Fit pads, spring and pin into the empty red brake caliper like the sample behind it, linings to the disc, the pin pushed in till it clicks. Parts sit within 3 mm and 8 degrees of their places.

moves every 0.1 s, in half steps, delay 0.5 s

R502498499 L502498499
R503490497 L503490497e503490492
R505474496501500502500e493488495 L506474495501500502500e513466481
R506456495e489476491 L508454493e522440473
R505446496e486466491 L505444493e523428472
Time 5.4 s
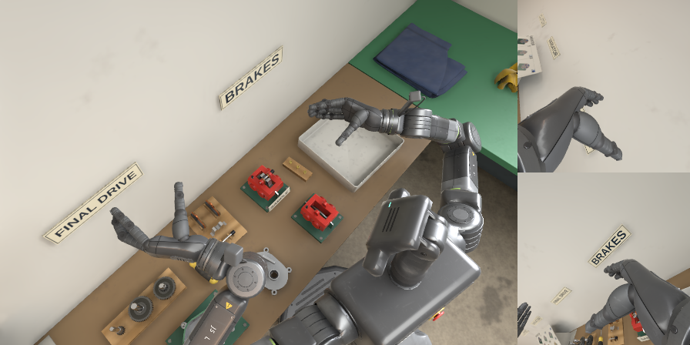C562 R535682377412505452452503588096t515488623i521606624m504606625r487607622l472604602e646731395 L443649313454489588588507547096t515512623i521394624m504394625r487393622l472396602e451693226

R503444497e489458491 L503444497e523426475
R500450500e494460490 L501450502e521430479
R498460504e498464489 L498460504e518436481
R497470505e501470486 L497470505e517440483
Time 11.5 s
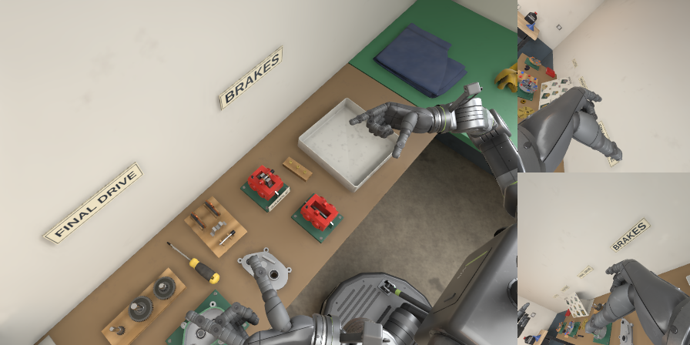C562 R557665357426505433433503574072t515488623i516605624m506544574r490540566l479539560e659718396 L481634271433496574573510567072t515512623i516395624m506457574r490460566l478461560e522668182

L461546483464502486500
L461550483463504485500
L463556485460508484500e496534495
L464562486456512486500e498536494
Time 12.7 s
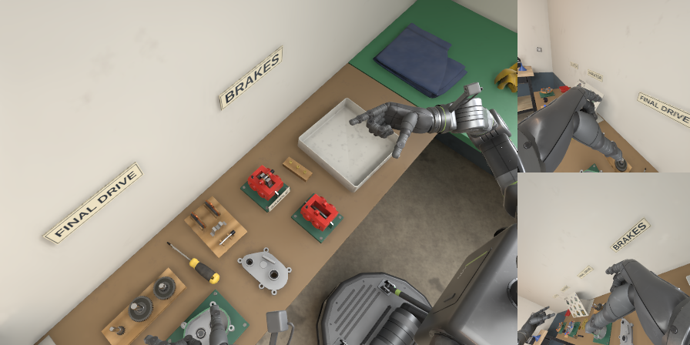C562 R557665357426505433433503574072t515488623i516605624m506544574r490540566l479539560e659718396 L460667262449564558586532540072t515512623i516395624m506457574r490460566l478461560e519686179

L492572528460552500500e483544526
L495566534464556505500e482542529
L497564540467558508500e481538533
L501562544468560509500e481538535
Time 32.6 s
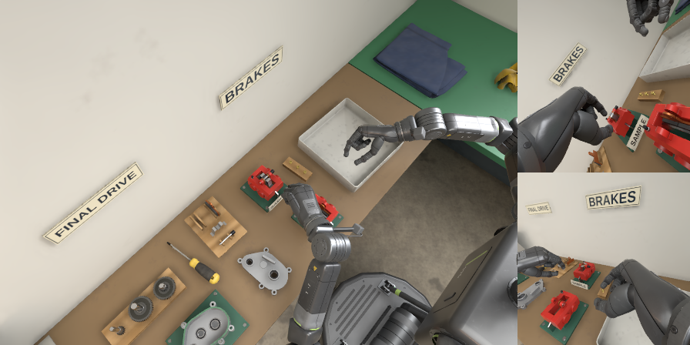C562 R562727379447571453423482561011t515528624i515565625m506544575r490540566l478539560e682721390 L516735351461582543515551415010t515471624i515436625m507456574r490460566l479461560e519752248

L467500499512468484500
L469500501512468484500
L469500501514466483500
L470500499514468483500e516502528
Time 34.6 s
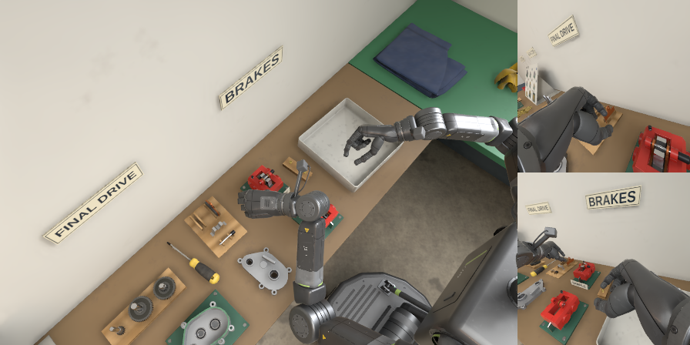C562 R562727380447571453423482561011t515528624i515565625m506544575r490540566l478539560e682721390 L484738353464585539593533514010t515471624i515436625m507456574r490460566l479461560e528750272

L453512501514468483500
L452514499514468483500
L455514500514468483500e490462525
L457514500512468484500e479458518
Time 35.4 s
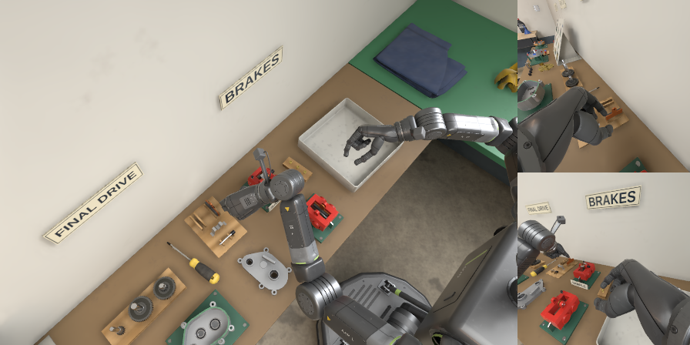C562 R562727380447571453423482561011t515528624i515565625m506544575r490540566l478539560e682721390 L470742354466585540581504559010t515471624i515436625m507456574r490460566l479461560e531742285

hold
hold
hold
L482506497502502499500
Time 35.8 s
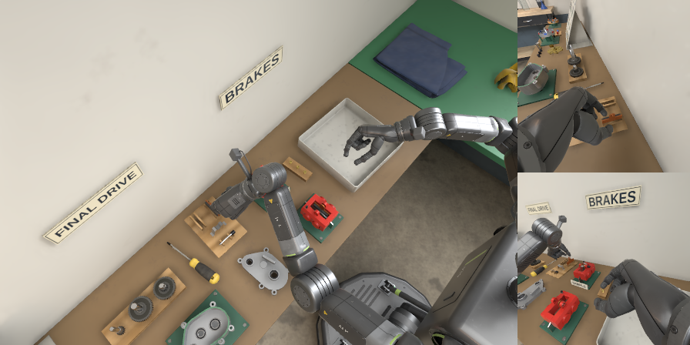C562 R562727380447571453423482561011t515528624i515565625m506544575r490540566l478539560e682721390 L463745355467585541567491573010t515471624i515436625m507456574r490460566l479461560e528734288

L465516496502504499500t500498500i500502500
L466526495t500497500
L480530496t500494499i500505499m500500497r500499498l500500498
L493530498t500501500i499500500m499500500r500499500l500499500
L497522497t500497499i500504499m500500499r500500499l500500499
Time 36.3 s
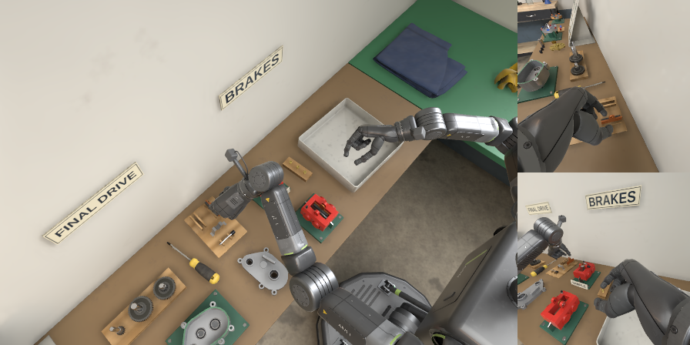C562 R562727380447571453423482561011t515528624i515565625m506544575r490540566l478539560e682721390 L462746355467585541565490575010t515471624i515436625m507456574r490460566l479461560e527733289

L502510499t500502501i500499501m500500502r500500501l500500501
Lt500497500i500502500m500501500
Lt500495499i500504499m500500497r500500498l500499498
Lt500498500i500502500m499500500r500500501l500500501
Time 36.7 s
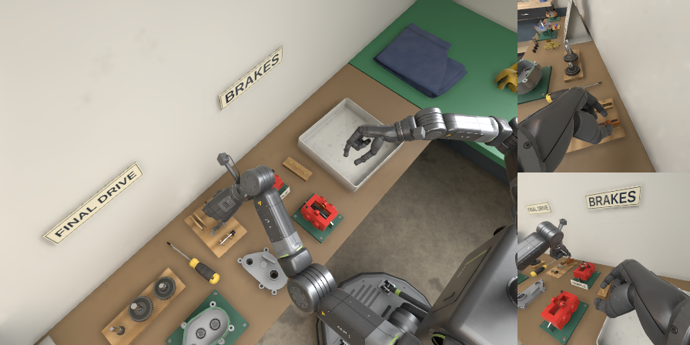C562 R562727380447571453423482561011t515528624i515565625m506544575r490540566l478539560e682721390 L456751354468585542567489574006t515468624i516438625m507456574r490460565l479461559e526733288

Lt500497501i500503501m500500501r500500501l500500501
hold
L500498497t500497500i501504500
Lt500495500i501506500
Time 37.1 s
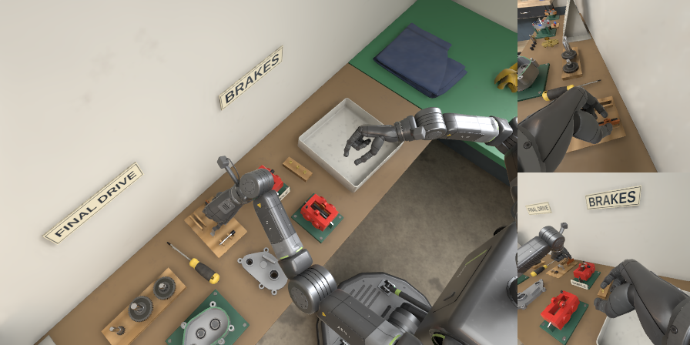C562 R562727380447571453423482561011t515528624i515565625m506544575r490540566l478539560e682721390 L456754355468585542566489574004t515467624i516439625m506456574r490460565l479461559e526734287

Lt500494500i501506500
Lt500498500i500504500
Lt501496498i501506498m500500499r500500499l501500499
Lt501494497i501508497m500500497r500500497l501500497
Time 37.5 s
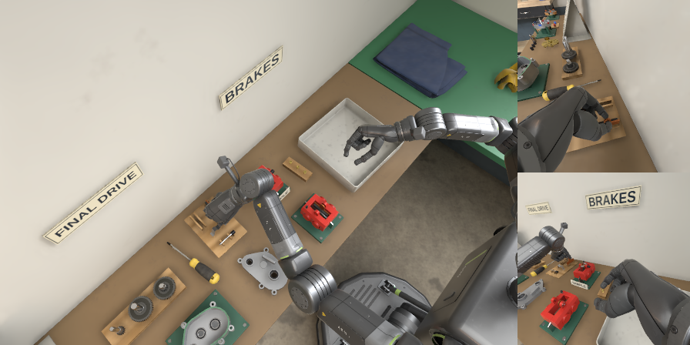C562 R562727380447571453423482561011t515528624i515565625m506544575r490540566l478539560e682721390 L456754355468585542566489574000t515463625i516443626m506457574r490460566l478461560e526734287

Lt501490497
Li501506498m500500497r500500497
L500498497m500500497r500500497l500500498
L500490497m500500497l500500498
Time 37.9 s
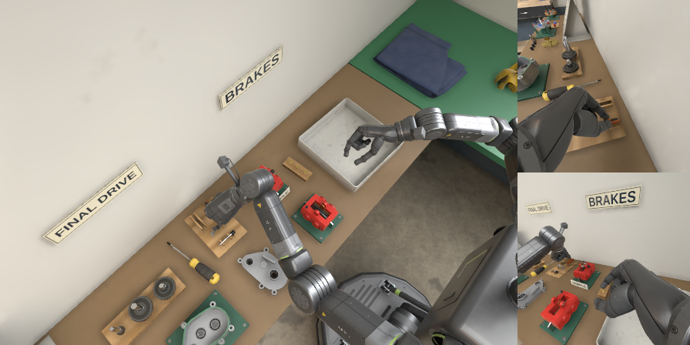C562 R562727380447571453423482561011t515528624i515565625m506544575r490540566l478539560e682721390 L456754355468585542567489574000t515461625i516446626m506457574r490460566l478461560e526734287

L500474497m500500497r500500497l500500498
L503452497500502500500t502488497m500500497l500499498
L510438496500504500500
L520436496500514500500i501505499m500499498r500499499l500499498
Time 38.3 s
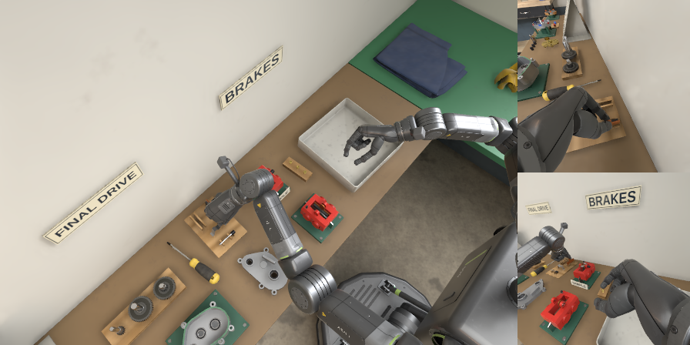C562 R562727380447571453423482561011t515528624i515565625m506544575r490540566l478539560e682721390 L456754354468585542566489574000t515463625i517449625m506457571r490460563l479461557e526734287

L533446495502526499500
L544458493499536498500
L553462491499538498500i501508497r500499499
L552470492499540498500e493522474
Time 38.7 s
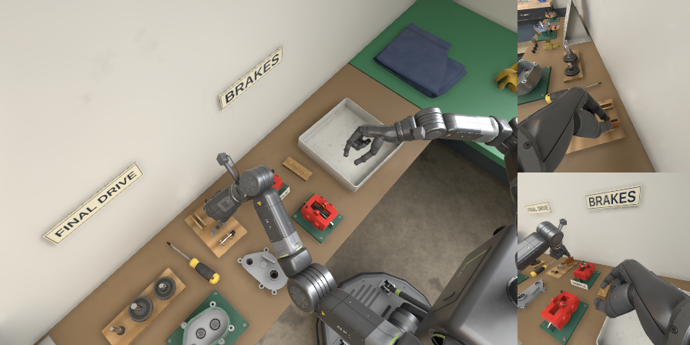C562 R562727380447571453423482561011t515528624i515565625m506544575r490540566l478539560e682721390 L457748354468585542567489573000t515463626i517449625m506456567r490460560l478460554e526733288

L540480494499540498500e490516474
L527486495497540497500e484510472
L523488496500538497500e477504467
L522492494500538497500e470500462
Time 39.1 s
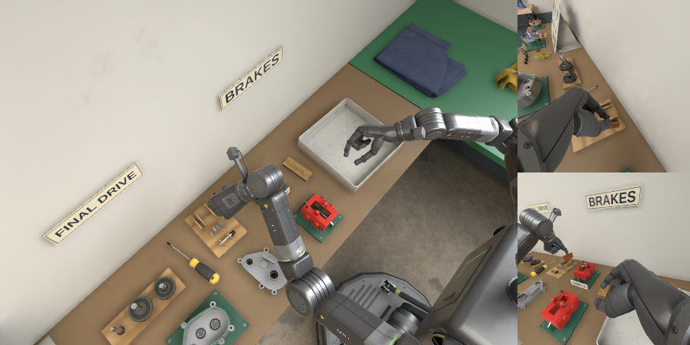C562 R562727380447571453423482561011t515528624i515565625m506544575r490540566l478539560e682721390 L464738354477586547580489559000t515460625i517446626m506456565r490459559l478459553e525734286

L524492495499540498500e467494459
L524492495497540497500e473494465
L526490496499540498500e482498473
L526492496500540497500
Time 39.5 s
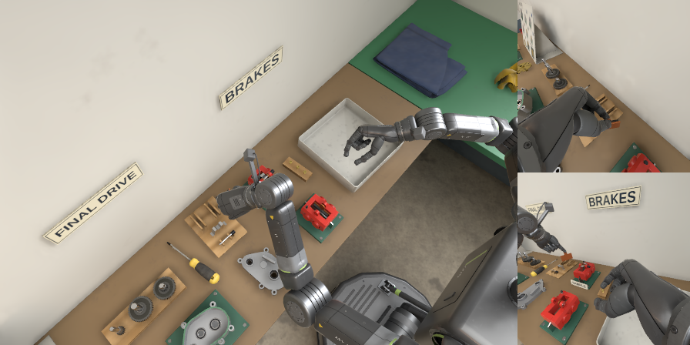C562 R562727380447571453423482561011t515528624i515565625m506544575r490540566l478539560e682721390 L473734354492586550593488536000t515460625i517446626m506455565r490458558l478459553e523738280

L527492498500540497500
L526492496499538498500
L527492498499538498500
L527492498499540498500
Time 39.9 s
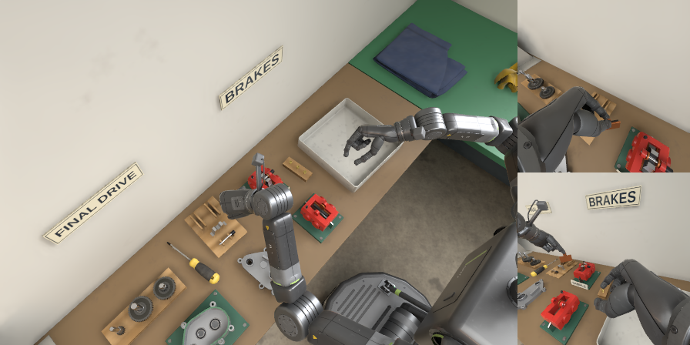C562 R562727379447571453423482561011t515528624i515565625m506544575r490540566l478539560e682721390 L478733353507587549599487509000t515460625i517446626m506455565r490458558l478459553e517738273

L527492498500540497500
L526492496497540497500
L527494498497538497500
L527494498499538498500
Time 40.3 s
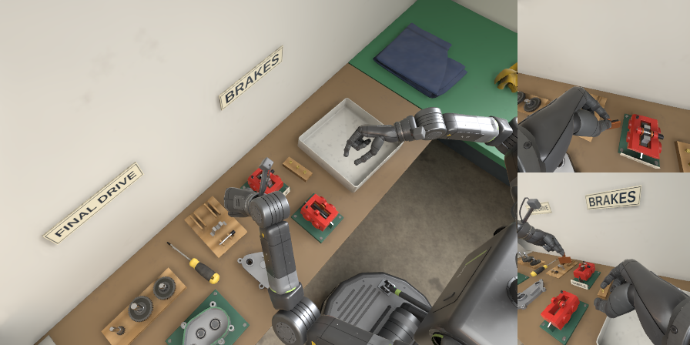C562 R562727380447571453423482561011t515528624i515565625m506544575r490540566l478539560e682721390 L484732353520587544597486482000t515460625i517446626m506455565r490458558l478459553e516738269

L528496499500538497500
L530494498500540497500
L530494498499540498500
L533494498499540498500
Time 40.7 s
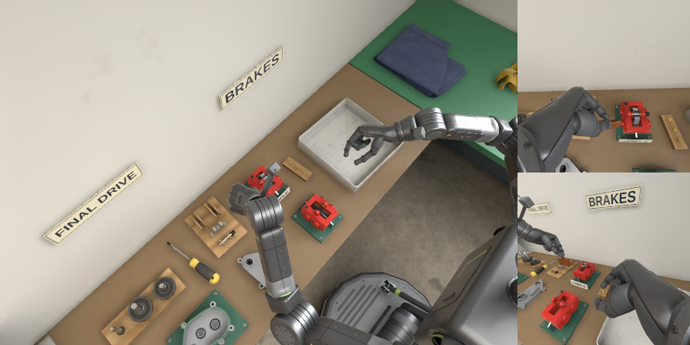C562 R562727380447571453423482561011t515528624i515565625m506544575r490540566l478539560e682721390 L490731353533587535588484456000t515460625i517446626m506455565r490458558l478459553e515738268

L534494500499540498500
L536496498499540498500
L536496498499538498500
L536498498497538497500
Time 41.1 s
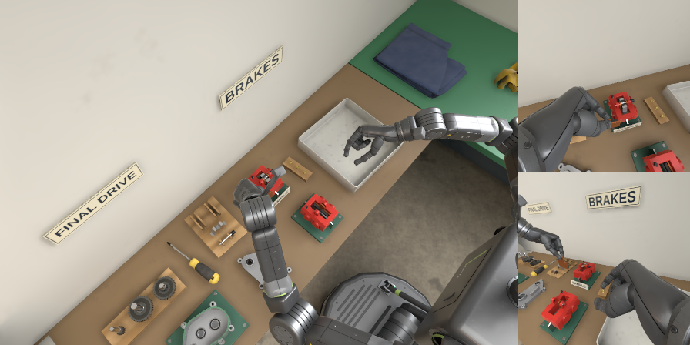C562 R562727380447571453423482561011t515528624i515565625m506544575r490540566l478539560e682721390 L496731353543587525573483434000t515460625i517446626m506455565r490458558l478459553e514736268

L534496500497538497500
L536496498499540498500e498482513
L536498498500540497500e491478505
L536498498500538497500t503491497e487474503
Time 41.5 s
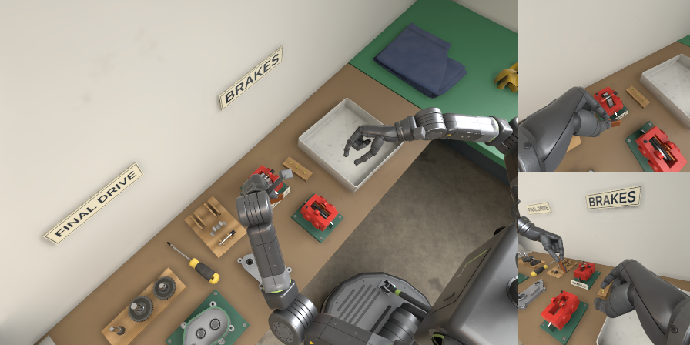C562 R562727380447571453423482561011t515528624i515565625m506544575r490540566l478539560e682721390 L503730352548587510552481416000t515460625i517446626m506455565r490458558l478459553e513734270

L536498498499538498500e490472506
L537496500499538498500e491472511
L538496498499540498500e492470512
L538498498499538498500e495470512
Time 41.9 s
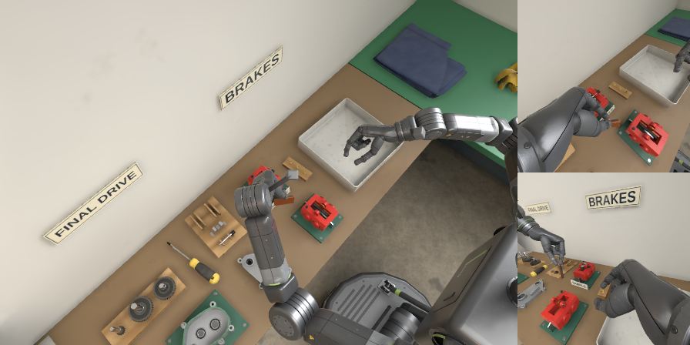C562 R562727380447571453423482561011t515528624i515565625m506544575r490540566l478539560e682721390 L511730352550586495527479406000t515460625i517446626m506455565r490458558l478459553e514732273

L537496497499538498500e498468515
L537498497499538496500e500470518
L538498498499540496500e501470523
L537498500499540498500e504468526
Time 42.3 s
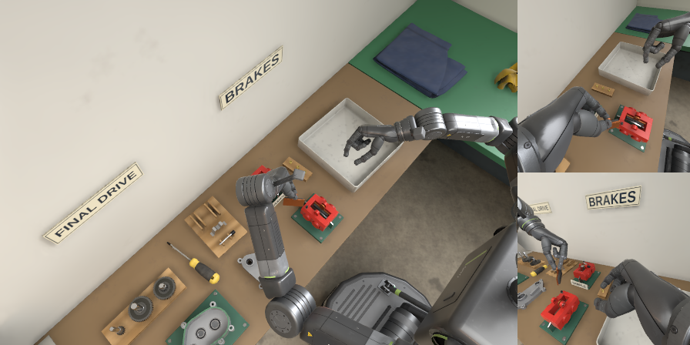C562 R562727380447571453423482561011t515528624i515565625m506544575r490540566l478539560e682721390 L518730352548585481500478402000t516460625i517446626m506455565r490458558l478459553e511726274

L536498498499538498500e507470526
L534498497499536498500e508470525
L534500497499532498500e509474519
L534504497499528498500e507478518
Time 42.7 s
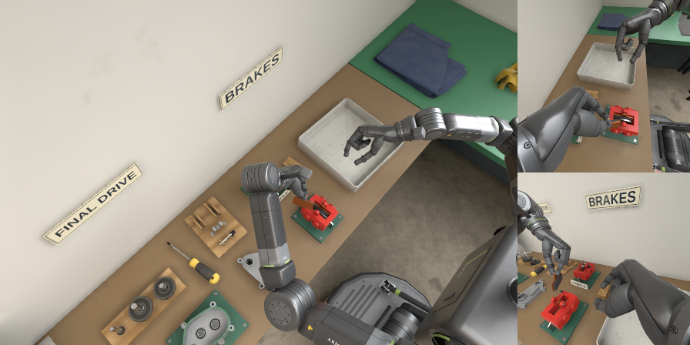C562 R562727380447571453423482561011t515528624i515565625m506544575r490540566l478539560e682720390 L526730351543584467473477406000t516460625i517446626m506455565r490458558l478459553e511720277

L534508497500522497500e505484512
L524508497502516499500e502488506
hold
hold
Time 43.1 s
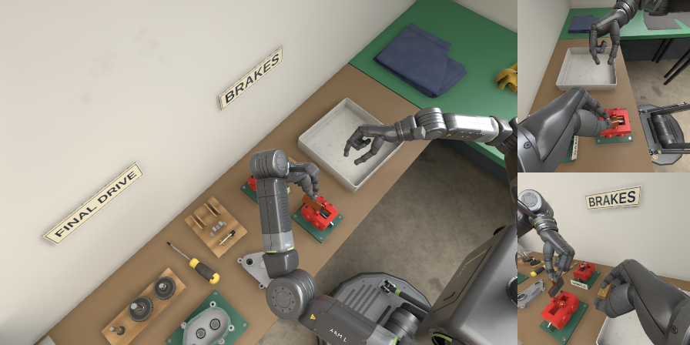C562 R562727380447571453423482561011t515528624i515565625m506544575r490540566l478539560e682721390 L532730351533583456449477417000t516460625i517446626m506455565r490458558l478459553e512714282

hold
L500498497
L502500496
L498508491508498493500e489510481
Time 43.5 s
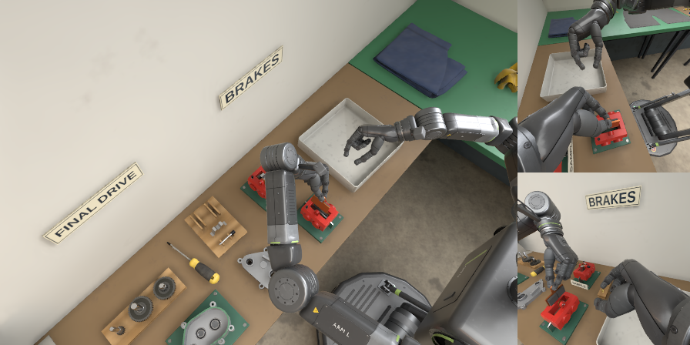C562 R562727380447571453423482561011t515528624i515565625m506544575r490540566l478539560e682721390 L538732351527583452437477425000t516460625i517446626m506455565r490458558l478459553e513710284

L495516488515496490500e478518463
L495520488515498493500t501491497e481518463
L501514492511500501500
L503508497507502505500
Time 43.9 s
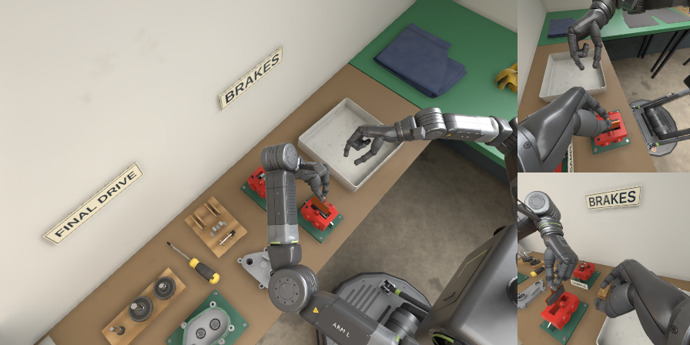C562 R562727380447571453423482561011t515528624i515565625m506544575r490540566l478539560e682721390 L538732351527583452437477425000t516460625i517446626m506455565r490458558l478459553e513710284

L503508497505500506500
L505504493504500505500
L505502488504500505500
L507498486
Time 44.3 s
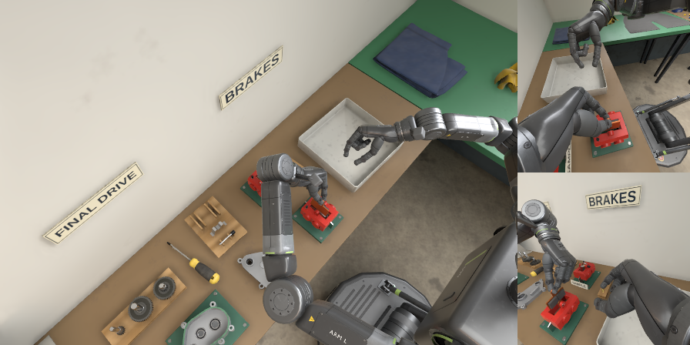C562 R562727379447571453423482561011t515528624i515565625m506544575r490540566l478539560e682721390 L538736350532586459438486423000t516460625i517446626m506455565r490458558l478459553e510713279

L508498488
L506502492498500501500
L502506496494500502500
L496508498490500501500
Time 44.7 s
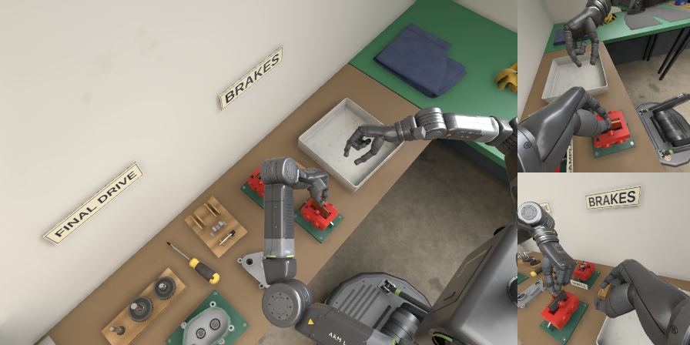C562 R562727380447571453423482561011t515528624i515565625m506544575r490540566l478539560e682721390 L538738349528588462438486423000t516460625i517446626m506455565r490458558l478459553e509714277

L490506501487498498500
L489506499486498496500
L492508499489498496500
L493510498495498494500
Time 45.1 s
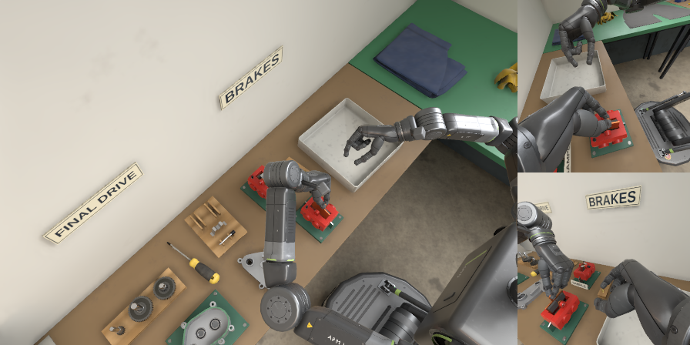C562 R562727380447571453423482561011t515528624i515565625m506544575r490540566l478539560e682721390 L539738348527589462438486423000t516460625i517446626m506455565r490458558l478459553e508715275

L493512498501500492500
L493512495506500489500
L495510494512500487500
L495508491515500484500
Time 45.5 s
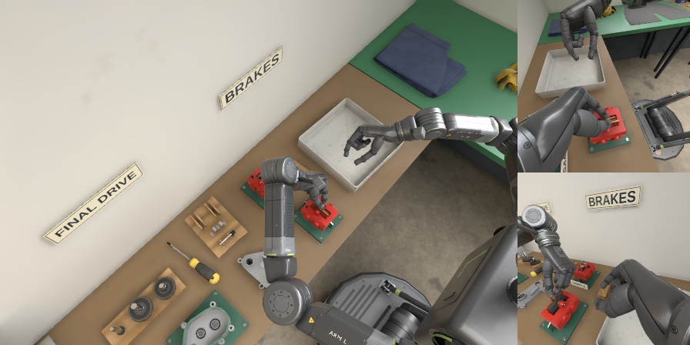C562 R562727380447571453423482561011t515528624i515565625m506544575r490540566l478539560e682721390 L538740348528584454438480424000t516460625i517446626m506455565r490458558l478459553e509715278

L495506491517500483500
L493506492515500487500
L496504493509500492500
L498504494505500496500
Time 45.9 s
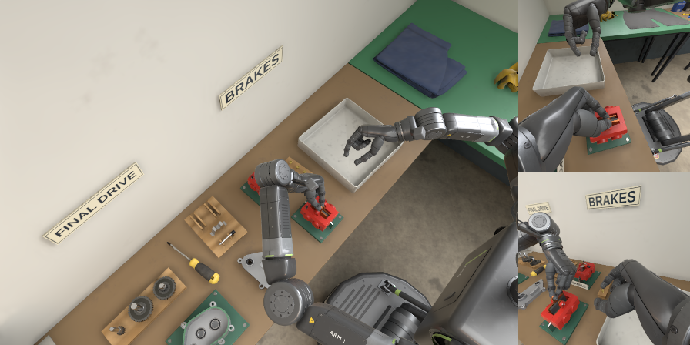C562 R562727380447571453423482561011t515528624i515565625m506544575r490540566l478539560e682721390 L537743348534583456438484423000t516460625i517446626m506455565r490458558l478459553e510716278

hold
hold
Lt499492497
hold
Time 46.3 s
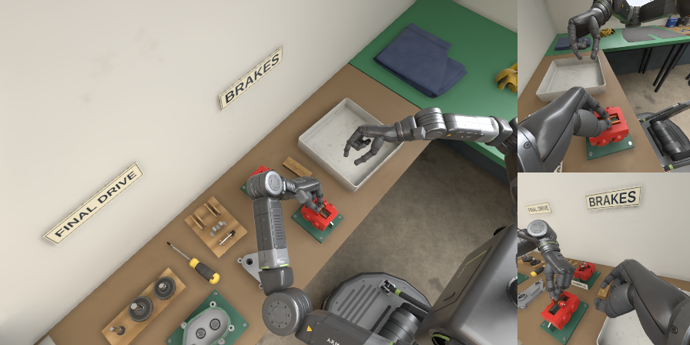C562 R562727379447571453423482561011t515528624i515565625m506544575r490540566l478539560e682721390 L536744347542583465437499423000t517459625i517446626m506455565r490458558l478459553e509722273

Lt499496499i500505499
Lt500500501i500501500
Lt500501500i500499500
Lt500502500
Lt500504499i500499499
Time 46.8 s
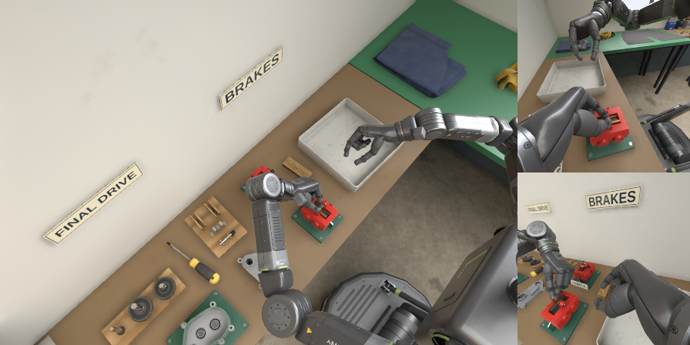C562 R562727380447571453423482561011t515528624i515565625m506544575r490540566l478539560e682721390 L536744347544583466437501423000t517459625i517445626m506455565r490458558l478459553e509723273

Lt500504500i500497499
Lt499510500i499490499m500501503r500500502l500500502
Lt498511501i499491497m500501505r500501505
Lt497511501i499495499m500501505r500500504l501501505
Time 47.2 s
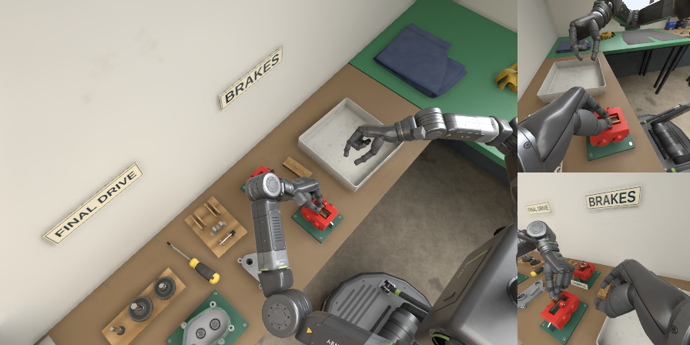C562 R562727380447571453423482561011t515528624i515565625m506544575r490540566l478539560e682721390 L536744347544583466437501422000t517459625i516444627m506455565r490458558l478459553e509723273

Lt497505500i499500500m500500505r500500503
L500484497t499499500i500502501m500501503r500500502l500501504
L500460497t500497500m500500502r500500502
L493450495500492500500i500502500m500500502
